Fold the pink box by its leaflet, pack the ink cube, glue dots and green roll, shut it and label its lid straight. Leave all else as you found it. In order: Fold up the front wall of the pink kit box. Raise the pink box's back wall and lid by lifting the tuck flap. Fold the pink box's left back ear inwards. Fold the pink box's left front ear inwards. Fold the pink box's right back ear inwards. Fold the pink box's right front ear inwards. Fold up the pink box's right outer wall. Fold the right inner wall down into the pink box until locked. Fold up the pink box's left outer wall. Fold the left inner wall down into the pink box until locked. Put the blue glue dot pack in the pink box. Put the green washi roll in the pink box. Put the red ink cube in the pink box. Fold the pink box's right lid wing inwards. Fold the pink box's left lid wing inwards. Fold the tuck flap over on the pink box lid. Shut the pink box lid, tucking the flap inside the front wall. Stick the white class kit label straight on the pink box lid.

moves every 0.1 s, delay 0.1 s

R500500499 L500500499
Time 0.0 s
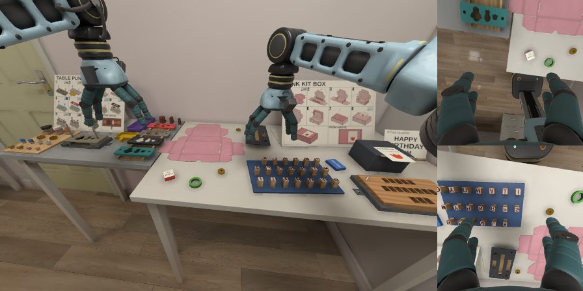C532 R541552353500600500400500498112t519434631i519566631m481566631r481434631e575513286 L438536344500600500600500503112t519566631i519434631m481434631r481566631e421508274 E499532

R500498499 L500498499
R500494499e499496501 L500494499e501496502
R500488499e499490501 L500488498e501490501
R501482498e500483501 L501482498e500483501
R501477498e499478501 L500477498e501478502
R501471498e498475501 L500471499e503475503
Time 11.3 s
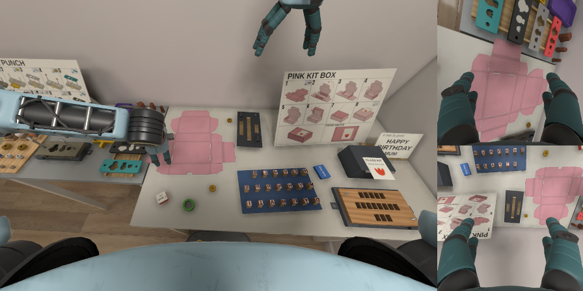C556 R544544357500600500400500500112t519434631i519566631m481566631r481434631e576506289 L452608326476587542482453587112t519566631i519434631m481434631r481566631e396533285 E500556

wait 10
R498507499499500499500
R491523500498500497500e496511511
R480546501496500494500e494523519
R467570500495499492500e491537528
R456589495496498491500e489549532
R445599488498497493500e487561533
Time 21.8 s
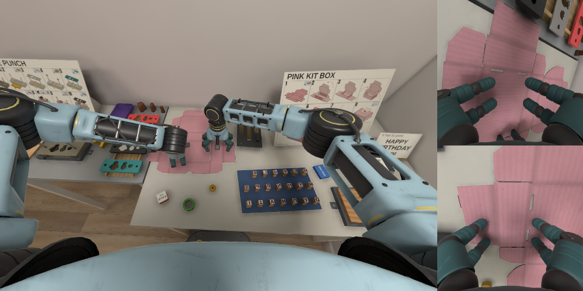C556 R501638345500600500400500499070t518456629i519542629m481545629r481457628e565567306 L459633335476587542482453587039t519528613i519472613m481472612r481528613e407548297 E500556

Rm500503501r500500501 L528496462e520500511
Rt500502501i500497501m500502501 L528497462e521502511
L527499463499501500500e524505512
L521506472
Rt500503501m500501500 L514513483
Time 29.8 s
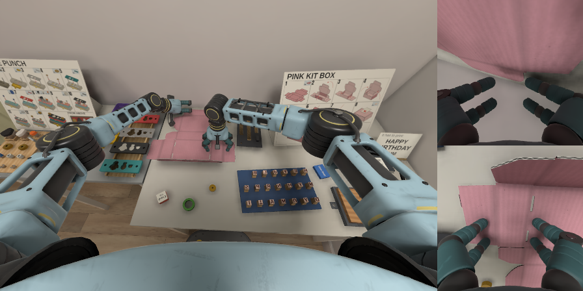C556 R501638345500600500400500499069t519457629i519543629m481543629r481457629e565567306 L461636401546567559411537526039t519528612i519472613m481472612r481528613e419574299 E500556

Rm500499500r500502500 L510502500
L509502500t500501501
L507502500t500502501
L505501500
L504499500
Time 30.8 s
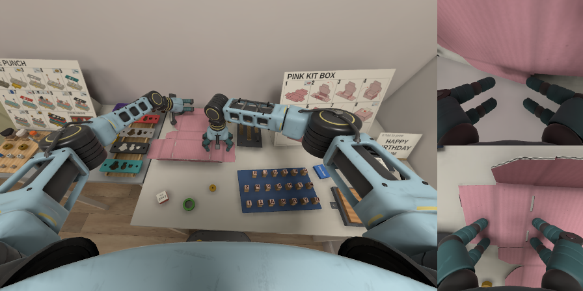C556 R502638345500600500400500499069t519457629i519543629m481543629r481457629e565567306 L464633401550565557413540529041t519530614i519472613m481472612r481528613e420574299 E500556

Ri500502500 L501466490500511484500
L500460486500513483500t500498498e485498495
Ri500502501m500500501 L501455483500513483500e482494494
L501454480500511487500
L500455477499508491500
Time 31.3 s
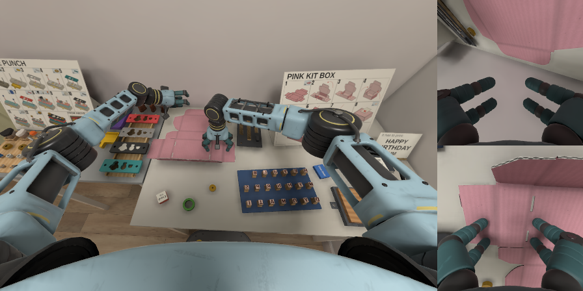C556 R501638345500600500400500499069t519458629i519543629m481543629r481457629e565567306 L464617396571552548430558542040t519528612i519472613m481472612r481528613e414573297 E500556

L500458472
L501461467499503498500
L501466463499502499500
L501470460
Rt500502500 L501474457e466482471
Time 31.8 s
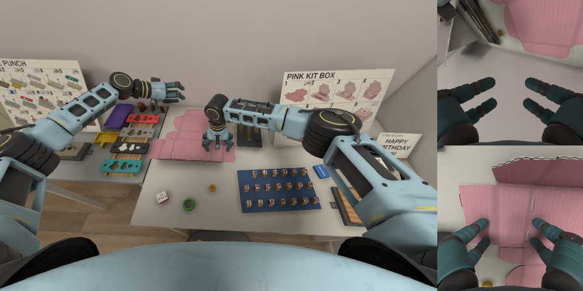C556 R502638345500600500400500499069t519458629i519543629m481543629r481457629e565567306 L464601384576549543435562545039t519528612i519472613m481472612r481528613e400568289 E500556

L501477454
L501486470
L500501501
L500516530
Rt499501501 L499525545
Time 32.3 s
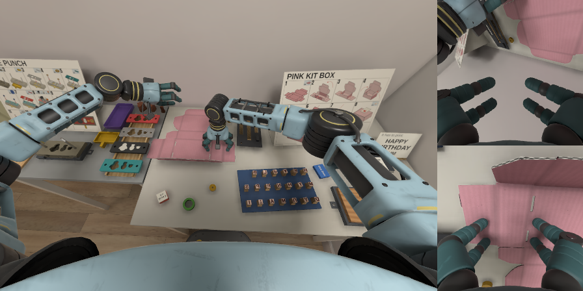C556 R502638346500600500400500499069t519457629i519543629m481543629r481457629e565567306 L464594373576548543436562545039t519528612i519472613m481472612r481528613e390563280 E500556

L498530546
L497533542
L493534534500501503500
L487533525499503508500
Rr500502501 L485526515499504509500
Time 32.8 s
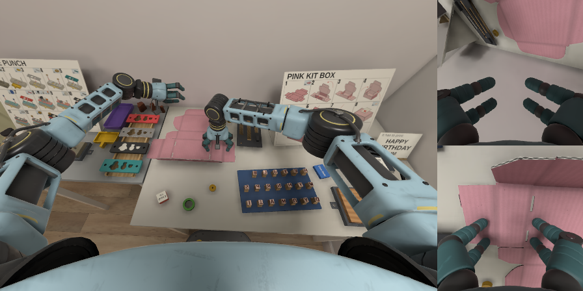C556 R501638345500600500400500499069t519457629i519543629m481542629r481457629e565567306 L462607390577549541436562546039t519528612i519472613m481472612r481528613e405570292 E500556

Rm500501500 L489515508499503507500
Ri500502500
hold
L500501500
hold
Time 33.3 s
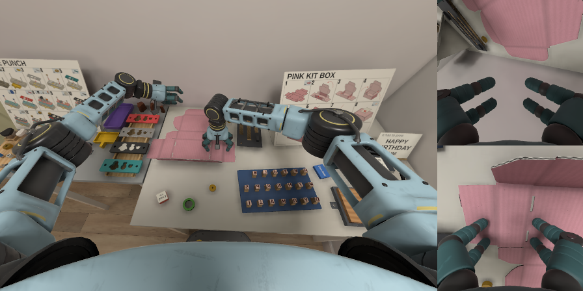C556 R501638345500600500400500499069t519457629i519543629m481543629r481457629e565567306 L459612393575555537434557548039t519528612i519472613m481472612r481528613e413570297 E500556

hold
Ri500502501 L502514506501494505500
L503528512502488510500e500500499
L505540516503483514500e503502501
L505542517503481515500
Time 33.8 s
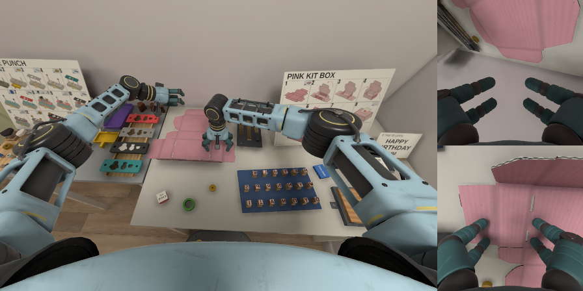C556 R501638345500600500400500499069t519457629i519543629m481543629r481457629e565567306 L459618395568559544426552543039t519528612i519472613m481472612r481528613e413571297 E500556

L505540516503483514500
L506536514504485511500
Rm500501501 L506531510504489508500
L507526507
L509517503
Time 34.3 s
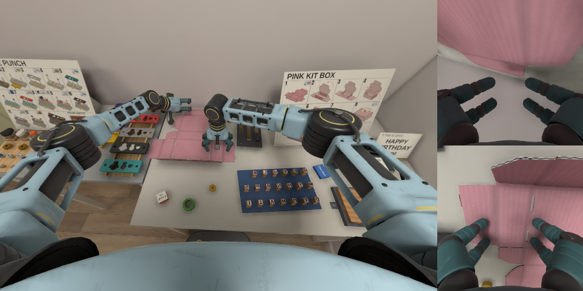C556 R501638345500600500400500499069t519457629i519543629m481543629r481457629e565567306 L461634401546566559411537528039t519528612i519472613m481472612r481528613e418572299 E500556

Rr500502500 L512509501500500500500
L510503500499500500500t500501501
L508501500
L506499500499501500500
L506497500499502499500
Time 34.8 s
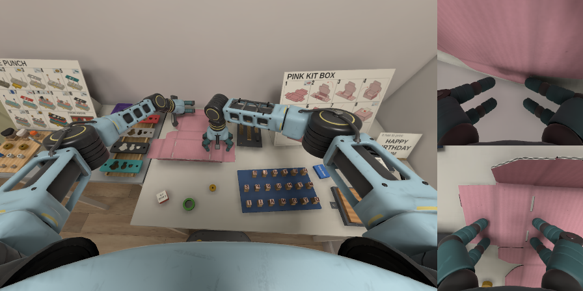C556 R502638345500600500400500499069t519457629i519543629m481543629r481457629e565567306 L464636402544567560410536527039t519528612i519472613m481472612r481528613e422574300 E500556

Rm500502500 L506494500499502497500t500501501
Rr500503500 L505491500500502496500
Ri500503501 L504488499500503495500
L504486498501504493500t500499499
L503484498500505492500
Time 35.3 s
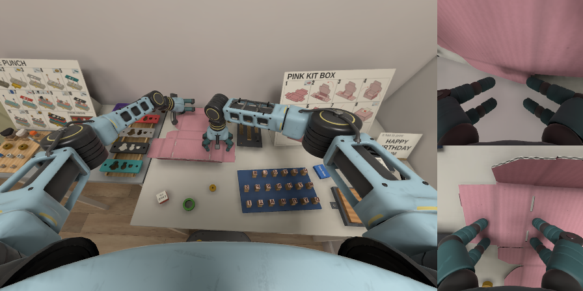C556 R502638345500600500400500500069t519457629i519543629m481542629r481457629e565567306 L465633402549565558413539529042t519530614i519472613m481472612r481528613e421574299 E500556

Rm500503501 L503484498501506491500t500498498
L503488498
Lt500497498
hold
L504499499t500497498
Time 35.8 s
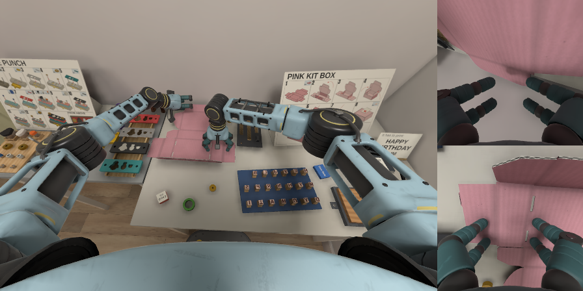C556 R502638345500600500400500500069t519457629i519543629m481542629r481457629e565567306 L465628401557561555418546534041t519529613i519472613m481472612r481528613e419574298 E500556

hold
Rm500504501r500502501
Lt500497498
L504492497499503496500t500497497
L503478493499507490500
Rt500501500m500505500 L501464488499511486500
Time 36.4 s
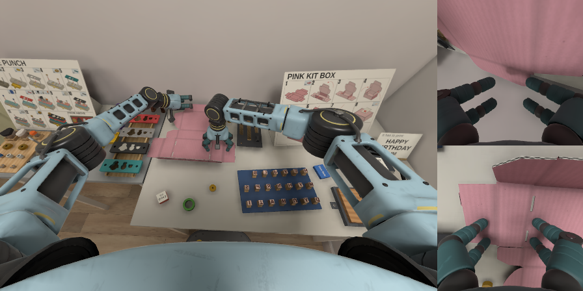C556 R502638345500600500400500500069t518457629i519543629m481542629r481457629e566567306 L465627401558560555419546535040t519528613i519472613m481472612r481528613e419574298 E500556

Rr500501500 L498457485499513485500t500501501
L497457481499512488500t500502502e480490494
Rt500499500 L499458477498510492500
Rt500499501 L499460472498507496500
Rr500500501 L500463468498505498500
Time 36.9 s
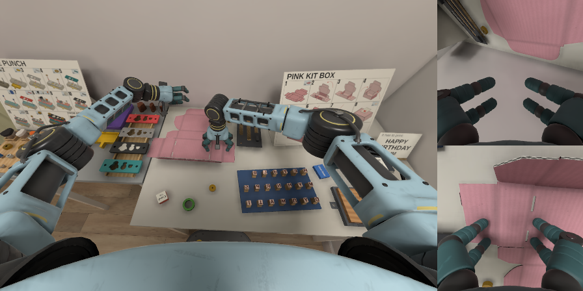C556 R501638345500600500400500499069t519458629i519543629m481543629r481458629e565567306 L465611394575549544434560545039t519528612i519472613m481472612r481528613e411572296 E500556

L499467464
Rr500500501 L500471461499502499500
L500474458
L500478455e467486470
L500488471
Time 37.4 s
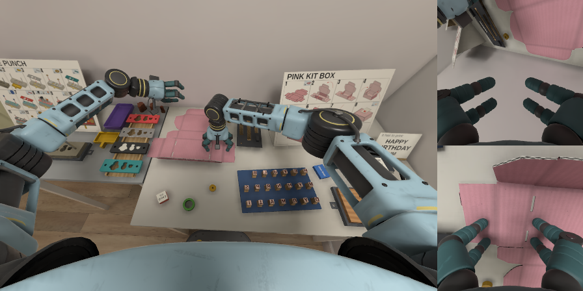C556 R501638345500600500400500499069t519457629i519543629m481543629r481458629e565567306 L465597379577549540437562547040t519528612i519472613m481472612r481528613e396567286 E500556

L501502502
Rt500499500 L501516531
Rr500500501 L502525545
Ri500503500m500502500 L501530546
L500533542
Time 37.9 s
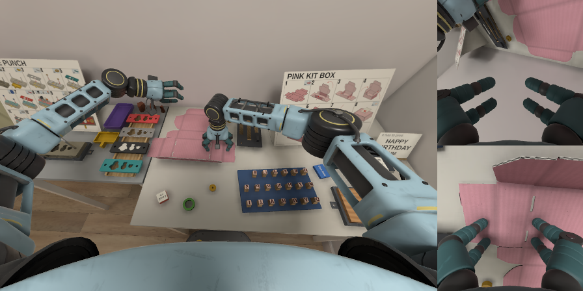C556 R501638345500600500400500499069t519457629i519543629m481544629r481457629e565567306 L465598380578549539438562547040t519528612i519472613m481472612r481528613e397567287 E500556

L496535535501500503500
Rm500501500 L489534525501500509500
Ri500503501 L487526516501500511500
Rr500500501 L490515508501499509500
Rr500500501
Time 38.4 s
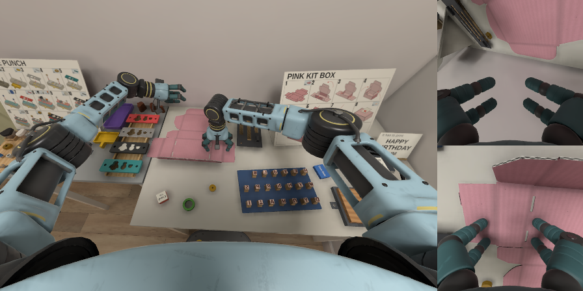C556 R501638345500600501400500499070t519457629i519543629m481544629r481457629e565567306 L462611393576553539435558549040t519528612i519472613m481472612r481528613e413571297 E500556

Rm500500501r500500501
Rr500500501
Rr500500501
Rr500500501
Rt500500501r500501500
Rm500499500r500501500 L500501501
Ri500504501r500501500
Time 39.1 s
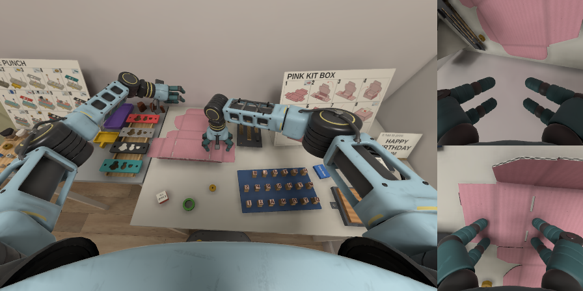C556 R501638345500600501400500499070t519457629i519542629m481544629r481457629e565567306 L461612394573556540432555548040t519528612i519472613m481472612r481528613e414570298 E500556

Rr500501500 L501501501
Rr500500501
Rm500498500r500500501
Rr500500501
Rr500501500
Rr500501500
R501512496m500498500 L500501498 B501499500
R500512493 L499501496 B504497501
